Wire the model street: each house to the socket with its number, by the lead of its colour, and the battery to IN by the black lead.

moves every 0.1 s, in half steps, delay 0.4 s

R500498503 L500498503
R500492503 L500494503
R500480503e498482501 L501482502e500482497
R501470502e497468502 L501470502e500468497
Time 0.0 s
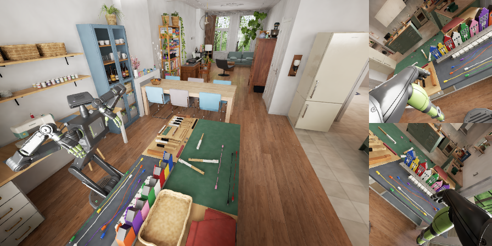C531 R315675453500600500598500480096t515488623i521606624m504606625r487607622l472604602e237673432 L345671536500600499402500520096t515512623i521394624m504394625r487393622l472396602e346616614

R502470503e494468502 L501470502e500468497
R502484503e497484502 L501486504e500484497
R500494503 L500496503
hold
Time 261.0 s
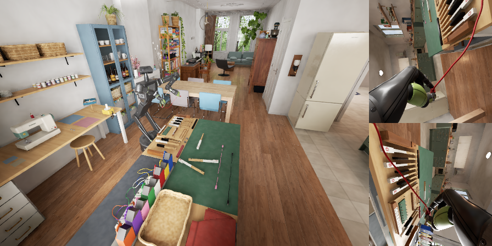C531 R427710718501562422600500501001t515536624i516558626m507545563r490543556l478542551e366642699 L481710813568561541448500586002t512466624i516443626m507456567r490458559l478459553e466647877

B500482525
B500486518
B500492510
hold
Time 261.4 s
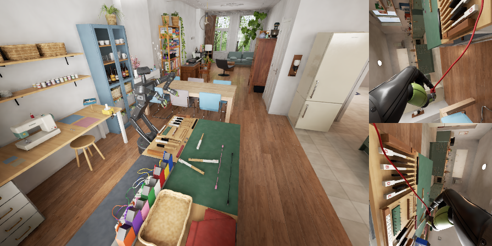C531 R434711714512562423599500515001t515536624i516558626m507545563r490543556l478542551e376642688 L474710816561561550437500578002t512466624i516443626m507456567r490458559l478459553e451647878

hold
hold
hold
hold
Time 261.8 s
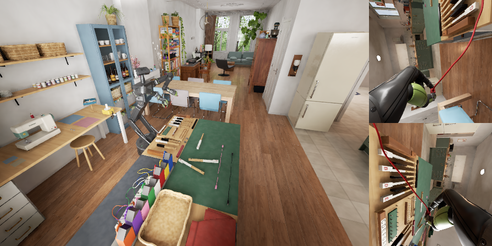C531 R437710714516562423598500520001t515536624i516558626m507545563r490543556l478542551e381642684 L471710818558561553433500574002t512466624i516443626m507456567r490458559l478459553e445647878

hold
hold
hold
B500498500
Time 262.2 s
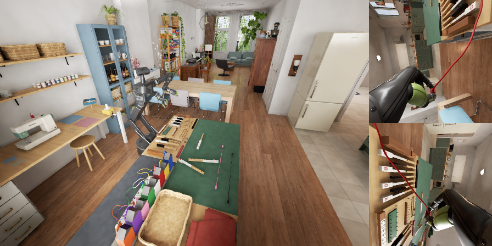C531 R437710714516562423598500520001t515536624i516558626m507545563r490543556l478542551e381642684 L471710818558562553433500574002t512466624i516443626m507456567r490458559l478459553e445647878

B500495500
B501490500
B501486500
B501483500
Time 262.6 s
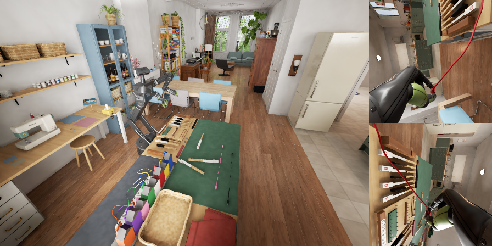C531 R437710714516562423598500520001t515536624i516558626m507545563r490543556l478542551e381642684 L471710818558561553433500574002t512466624i516443626m507456567r490458559l478459553e445647878

B501480500
B502476500
B502472500
B502469500
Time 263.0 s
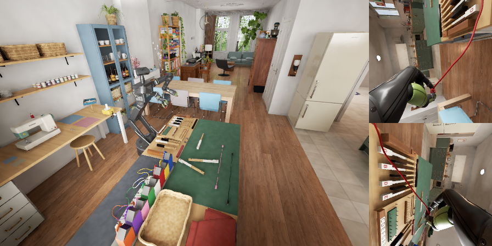C531 R436710711516562423598500520001t515536624i516558626m507545563r490543556l478542551e380642680 L471710815558562553433500574002t512466624i516443626m507456567r490458559l478459553e444647874

B502466500
B502463500
B502459500
B503456500
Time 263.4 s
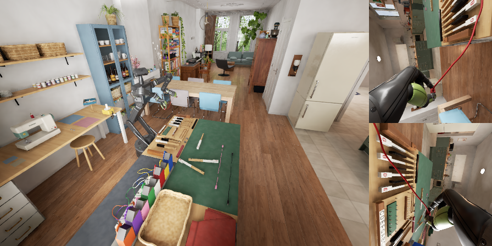C531 R434710701516562423598500520001t515536624i516558626m507545563r490543556l478542551e377642670 L468710805558562553433500574002t512466624i516443626m507456567r490458559l478459553e441647864

B503453500
B503451500
B503448500
B504446500
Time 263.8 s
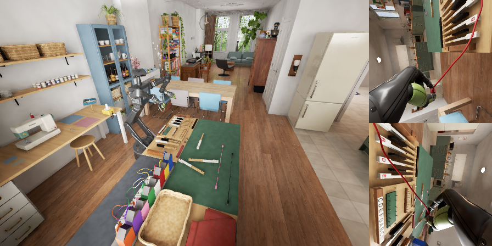C531 R430710685516562423598500520001t515536624i516558626m507545563r490543556l478542551e373642655 L464710789558562553433500574002t512466624i516443626m507456567r490458559l478459553e437647849

B504443500
B504441500
B504439500
B504437500
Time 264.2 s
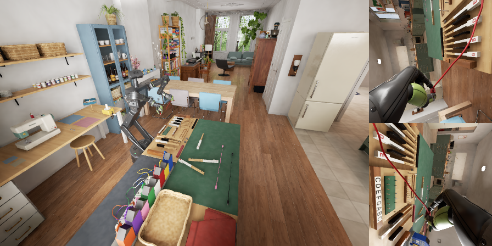C531 R424710665516562423598500520001t515536624i516558626m507545563r490543556l478542551e368642634 L458710769558562553433500574002t512466624i516443626m507456567r490458559l478459553e432647828

B504436500
B504434500
B504433500
B504432500
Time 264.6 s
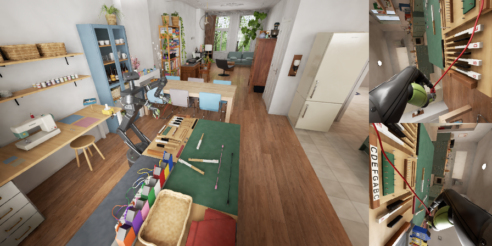C531 R418710640516562423598500520001t515536624i516558626m507545563r490543556l478542551e361642609 L452710744558562553433500574002t512466624i516443626m507456567r490458559l478459553e426647804

B504431500
B504430500
B505430500
B505430500
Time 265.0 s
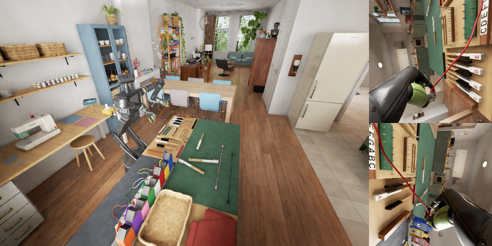C531 R411710612516562423598500520001t515536624i516558626m507545563r490543556l478542551e354642582 L445710716558562553433500574002t512466624i516443626m507456567r490458559l478459553e418647776

B504430500
B504430500
B504430500
B505430500
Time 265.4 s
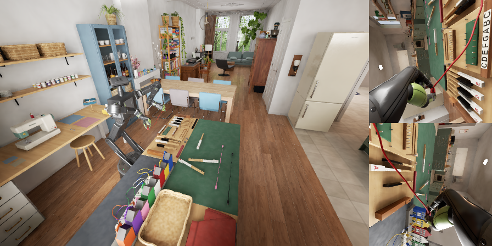C531 R403710583516562423598500520001t515536624i516558626m507545563r490543556l478542551e346642552 L437710687558561553433500574002t512466624i516443626m507456567r490458559l478459553e411647747

B505431500
B504432500
B504433500
B504435500
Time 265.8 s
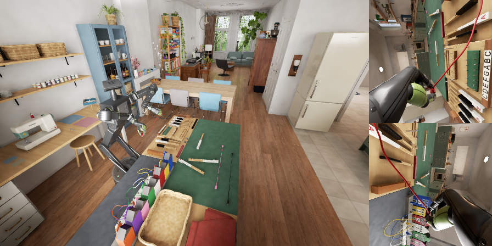C531 R395710553516562423598500520001t515536624i516558626m507545563r490543556l478542551e339642523 L429710657558561553433500574002t512466624i516443626m507456567r490458559l478459553e403647717

B504436500
B504438500
B504440500
B504442500
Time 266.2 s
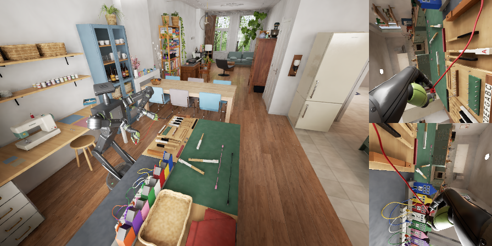C531 R388710524516562423598500520001t515536624i516558626m507545563r490543556l478542551e331642494 L422710628558561553433500574002t512466624i516443626m507456567r490458559l478459553e395647688

B503444500
B503446500
B503449500
B503451500
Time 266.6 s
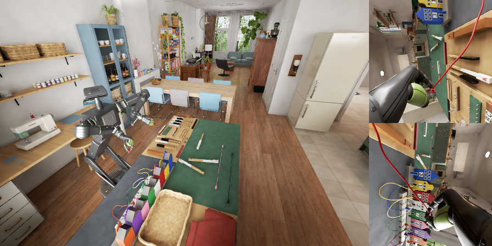C531 R381710498516562423598500520001t515536624i516558626m507545563r490543556l478542551e324642468 L415710602558561553433500574002t512466624i516443626m507456567r490458559l478459553e389647662

B503454500
B503457500
B503461500
B502464500
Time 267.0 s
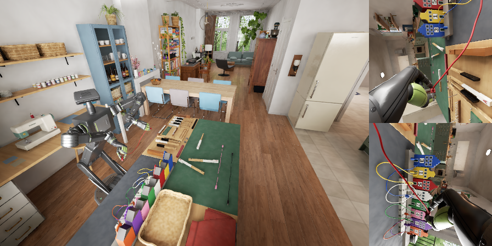C531 R375710475516562423598500520001t515536624i516558626m507545563r490543556l478542551e318642445 L409710579558561553433500574002t512466624i516443626m507456567r490458559l478459553e383647639

B502467500
B502470500
B502473500
B501477500
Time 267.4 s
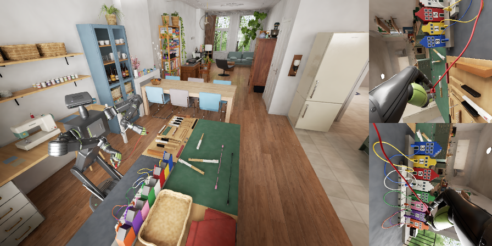C531 R370710457516562423598500520001t515536624i516558626m507545563r490543556l478542551e314642427 L404710561558561553433500574002t512466624i516443626m507456567r490458559l478459553e378647621

B501481500
B501484500
B501488500
B500492500
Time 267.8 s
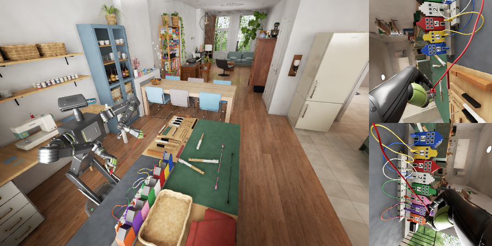C531 R367710444516562423598500520001t515536624i516558626m507545563r490543556l478542551e310642414 L401710548558561553433500574002t512466624i516443626m507456567r490458559l478459553e375647608

B500496500
hold
hold
hold
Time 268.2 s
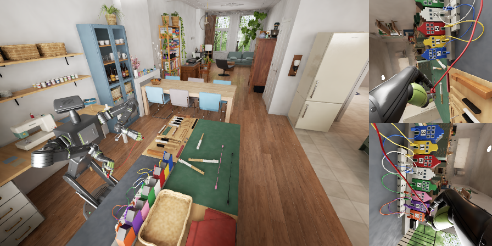C531 R365710437516562423598500520001t515536624i516558626m507545563r490543556l478542551e309642407 L399710541558561553433500574002t512466624i516443626m507456567r490458559l478459553e373647601

hold
hold
R499500498505504496500 L496500495496498501500
R499504498509510493500t501513496i503486495 L495506491490494503500t501489497i502510497
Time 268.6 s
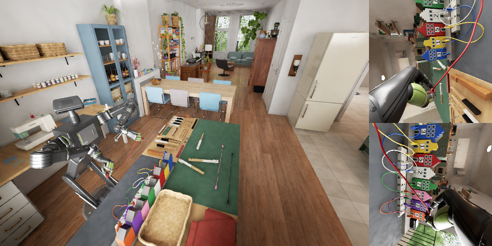C531 R365710436516562423598500520001t515536624i516558626m507545563r490543556l478542551e308642406 L399710540558561553433500574002t512466624i516443626m507456567r490458559l478459553e372647600

R500510497517516486500 L496512485481490508500t501486495i502513495m500499498r500500498
R502516493522522480500i502486495 L498516478473488511500r500499498l500499499
R504520492529528475500 L496522472467484513500t501486496i502514495m500499497r500499498l500499498
R501522492533532471500 L495526468463482514500
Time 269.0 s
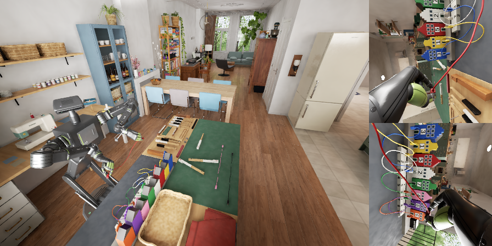C531 R365711436516563424598499519001t515536624i516558626m507545563r490543556l478542551e308642406 L399710540558562552433501574002t512466624i516443626m507456567r490458559l478459553e373648600

R501524492536534471500e499536488 L494528467461480515500e510528497
R503524490535534470500 L494528469460480517500e506526501
R503524490535536470500 L494528469460480517500e506534501
R500524490535534470500 L494528469461480515500e507540505
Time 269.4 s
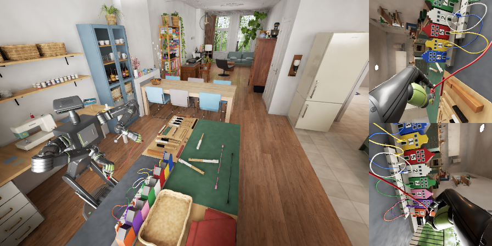C531 R366714435513573433599484502001t514535624i516558626m507545563r490543556l478542551e309648403 L398715535548575545426509566001t510465624i516443626m507455565r490457557l478459552e374652600

R501524492535534470500 L494528469461482515500e504540505
R500526490536534471500 L494530469458482515500e501540504
R500526490536534471500 L494530469458480515500
R501526492535534470500 L495530471461480515500
